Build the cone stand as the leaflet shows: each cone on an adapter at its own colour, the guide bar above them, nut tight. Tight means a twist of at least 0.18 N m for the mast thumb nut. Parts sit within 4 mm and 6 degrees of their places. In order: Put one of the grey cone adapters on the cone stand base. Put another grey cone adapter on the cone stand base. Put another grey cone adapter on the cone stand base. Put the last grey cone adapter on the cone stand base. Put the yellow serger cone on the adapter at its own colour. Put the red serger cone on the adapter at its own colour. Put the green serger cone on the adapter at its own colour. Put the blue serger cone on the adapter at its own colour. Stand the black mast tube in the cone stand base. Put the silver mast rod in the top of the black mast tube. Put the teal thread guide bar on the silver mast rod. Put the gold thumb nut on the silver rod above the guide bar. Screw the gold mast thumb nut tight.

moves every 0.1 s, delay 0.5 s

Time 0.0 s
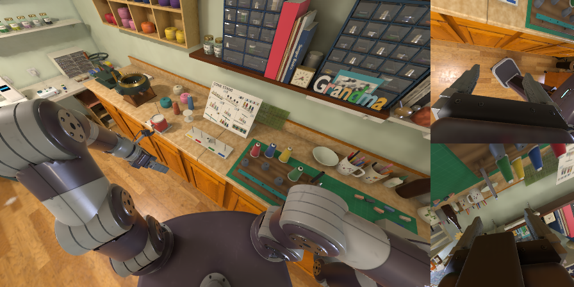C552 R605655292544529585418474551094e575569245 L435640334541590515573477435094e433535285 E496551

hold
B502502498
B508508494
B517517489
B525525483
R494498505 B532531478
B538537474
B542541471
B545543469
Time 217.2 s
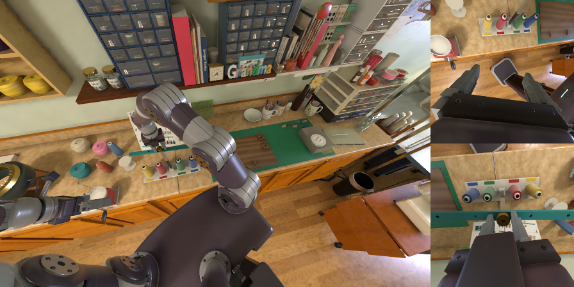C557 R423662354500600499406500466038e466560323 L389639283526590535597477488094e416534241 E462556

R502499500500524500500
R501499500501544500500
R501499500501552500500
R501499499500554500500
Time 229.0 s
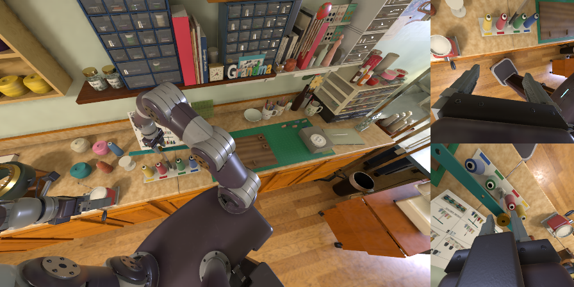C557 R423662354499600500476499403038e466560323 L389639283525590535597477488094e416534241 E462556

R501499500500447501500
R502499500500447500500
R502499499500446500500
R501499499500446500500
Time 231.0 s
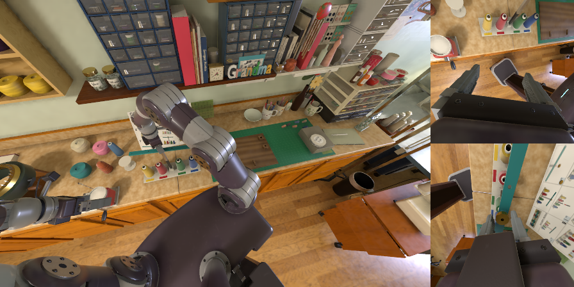C556 R423662354499600500440500580038e466560323 L389639283525590535597477488094e416534241 E462556

R502500499500446501500
R502499500500459500500
R501499500501481500500
R501499499
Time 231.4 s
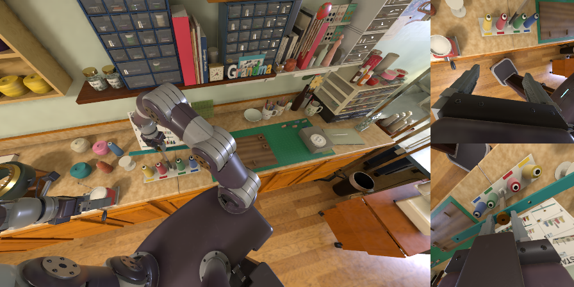C557 R423662354500600499401500511038e466560323 L389639283525590535597477488094e416534241 E462556

hold
R502499499500501500462
hold
hold
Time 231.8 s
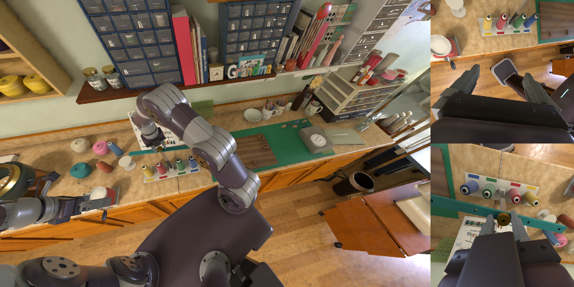C557 R423662354500600500422500438038e466560323 L389639283525590535597477488094e416534241 E462556

hold
R501499500500512500500
R501499500500534500500
R501499500500549500500
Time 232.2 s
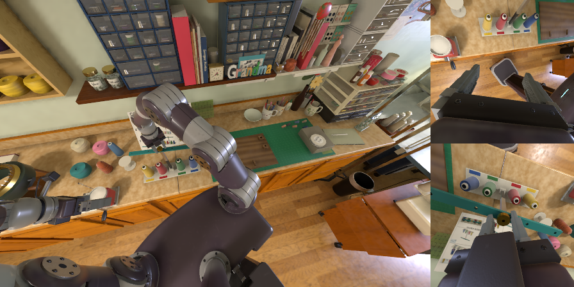C556 R423662354500600500423500437032e466560323 L389639283526590535597477488094e416534241 E462556

R502499500500553500500
R502499500500553500500
R501499500500554500500
R501499500501554500500
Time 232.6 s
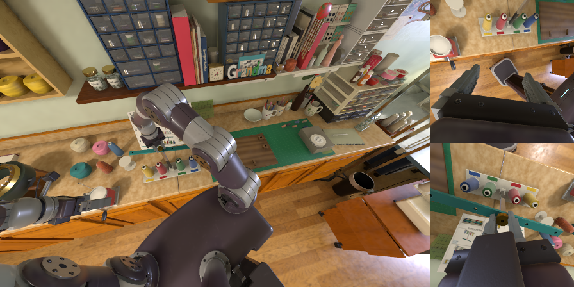C556 R423662354500600500418500443027e466560323 L389639283525590535597477488094e416534241 E462556

R502499500501554500500
R502499500500554500500
R501499500500554500500
R501499500500554499500
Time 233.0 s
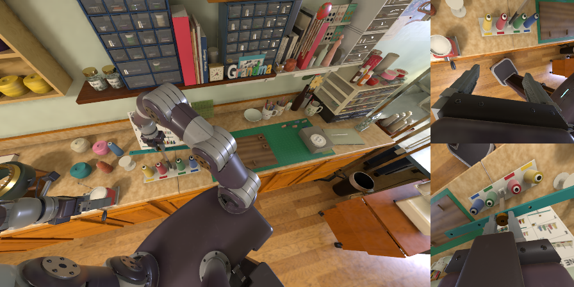C556 R423662354500600499401500517027e467560323 L389639283526590535597477488094e416534241 E462556

R502499499500554499500
R502499499501553500500
R502499500501554500500
R502499500500554499500
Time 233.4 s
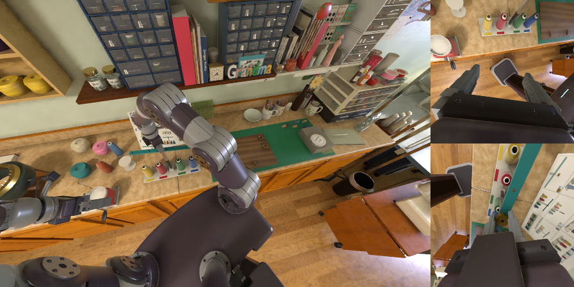C556 R423662354499600499455500589027e467560323 L389639283526590535597477488094e416534241 E462556

R502499500500553499500
R502499500500553499500
R502499500501554499500
R502499500501554499500
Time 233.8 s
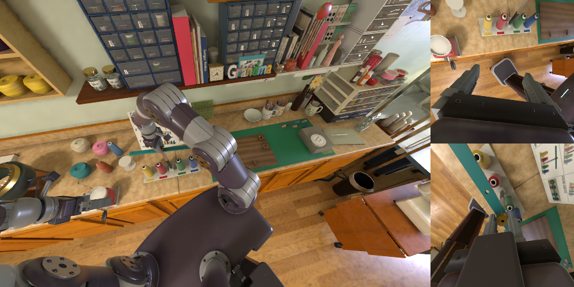C557 R423662354499600500526501597027e467560323 L389639283526590535597477488094e416534241 E462556

R502499499500554500500
R502499499500554500500
R502499500500554499500
R502499500500554499500
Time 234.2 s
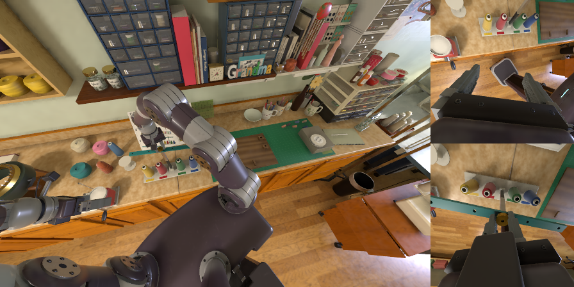C557 R423662354499600499589501546027e467560323 L389639283526590535597477488094e416534241 E462556

R502499499500553499500
R502499499500553499500
R502499499500554499500
R502499499500554500500
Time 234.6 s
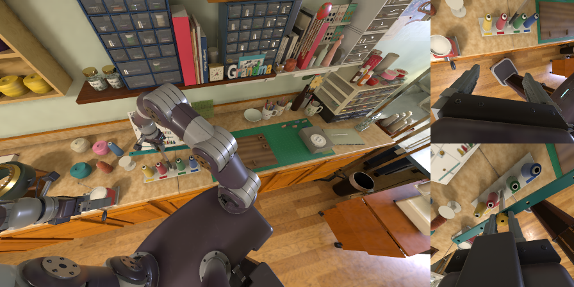C557 R423663354499600500590501456027e467560323 L389639283526590535597477488094e416534241 E462556

R502499499500553500500
R502499499500542499500
R502499500500520499500
hold
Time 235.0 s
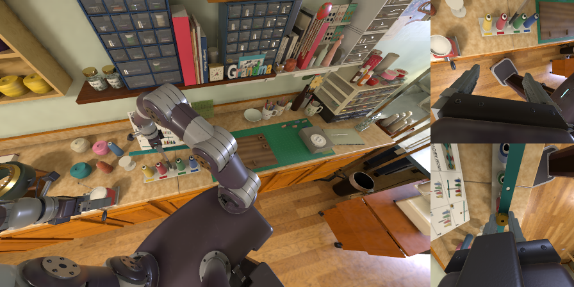C557 R423663354499600500539500408027e467560323 L389639283526590535597477488094e416534241 E462556

R502499500500500500500
hold
hold
R502499499500500500514
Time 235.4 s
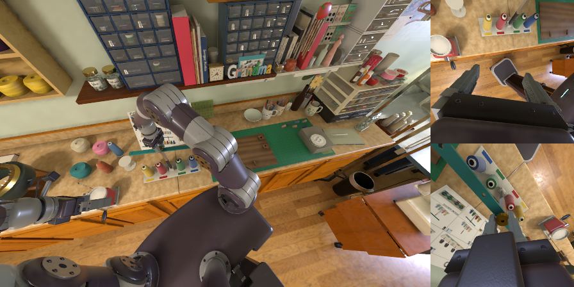C557 R423663354499600500465500406027e467560323 L389639283525590535597477488094e416534241 E462556

R501499499500500500511
hold
hold
R502499500500488500500
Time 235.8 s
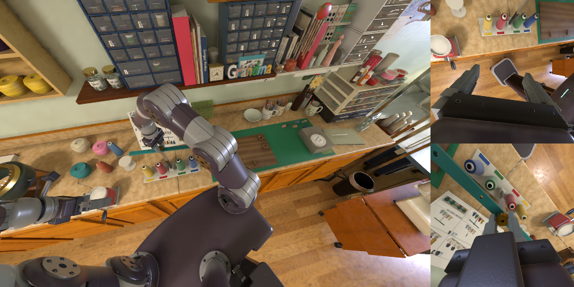C557 R423663354499600500461499408027e467560323 L389639283526590535597477488094e416534241 E462556

R502499500500466500500
R501499500500451500500
R501499499500446500500
R501499499500446500500
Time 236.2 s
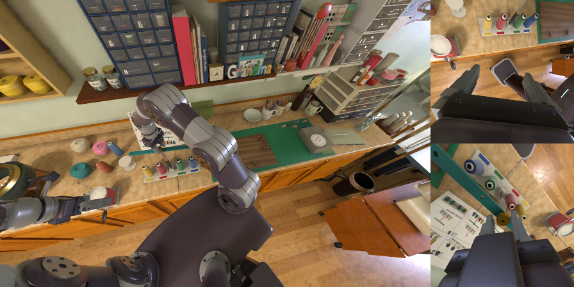C557 R423663354499600500461499408038e467560323 L389639283525590535597477488094e416534241 E462556

R502499499500447501500
R502499500500446501500e498497502 Le499501500
R501499500500446500500
R501500499500446500500
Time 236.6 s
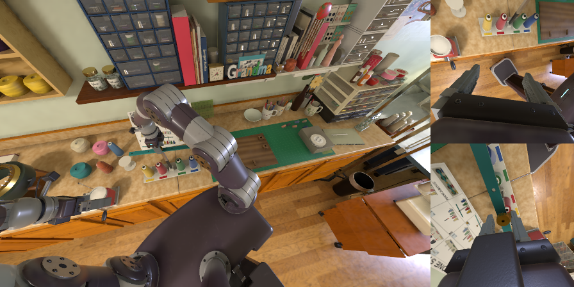C557 R423662354500600500526500403038e466561323 L389639283525590535597477488094e416534241 E462556

R501499499500446500500
R502499500500446500500
R502499500500447500500
R502499499500446500500
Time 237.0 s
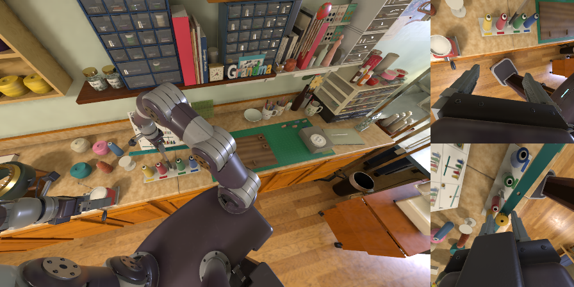C556 R423663354500600500588500453038e466560323 L389639283526590535597477488094e416534241 E462556

R501499499500446500500
R501499500500446500500
R501499500500446500500
R502500499500447500500
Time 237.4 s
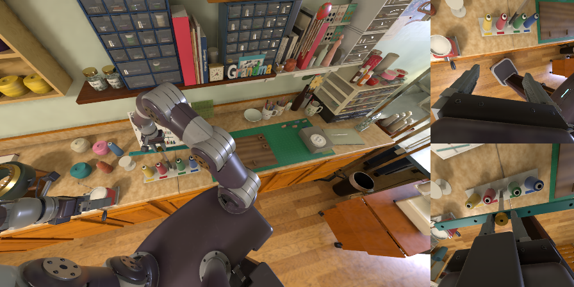C556 R423663354500600500594500534038e466560323 L389639283526590535597477488094e416534241 E462556

R502500499500447500500
R501499500500446500500
R501499500500446500500
R502499499500446500500
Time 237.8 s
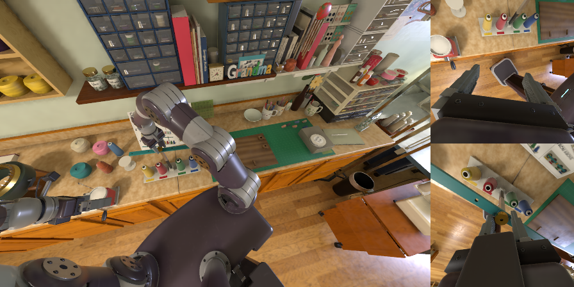C556 R423662354500600500548500588038e466560323 L389639283525590535597477488094e416534241 E462556

R502499499500447500500
R501499500500446501500
R501499500500446501500
R501499500500446500500
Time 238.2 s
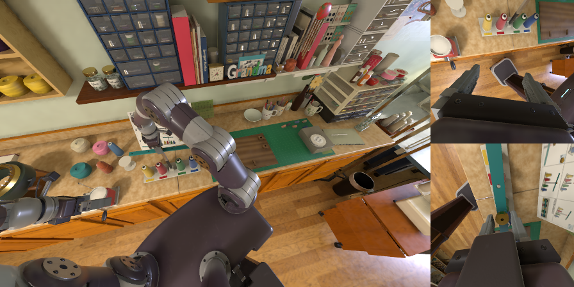C556 R423663354500600500468500595038e466560323 L389639283525590535597477488094e416534241 E462556

R501499499500447500500
R501499499500446501500
R502499500500446501500
R502499500500459500500
